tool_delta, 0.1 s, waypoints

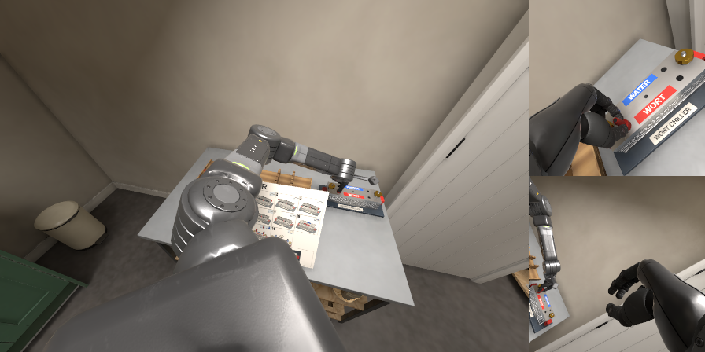R 461 120 79, 14 74 65, -40 -56 72, 14, tips 15 32 124, 24 61 126, 6 62 125, -10 40 66, -21 39 60. L 342 604 535, 5 100 1, -45 3 -89, 0, tips 18 -37 124, 18 -58 125, 6 -45 63, -10 -43 56, -22 -42 51. Base. Head 67 44. Camera 702, 0 70 71, 100 0 0

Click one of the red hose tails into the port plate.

R501499499500500500501t500499500i500500499r500500500l500500500 L499503512500500500500t502484494i501516494m500500500r500500500l501501500 B500500500 E498497
